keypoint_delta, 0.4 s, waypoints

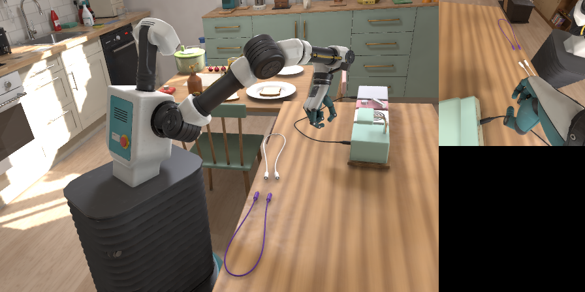R 310 561 1120, 36 92 -14, -84 25 -49, 9, tips 18 30 106, 18 64 107, 6 43 74, -10 40 66, -21 39 59. Base. Camera 1468, -5 47 88, 100 10 0

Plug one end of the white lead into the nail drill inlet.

R500500501504499501497502497t500500500i500500500m500500500r500500500l500500500 B454522429
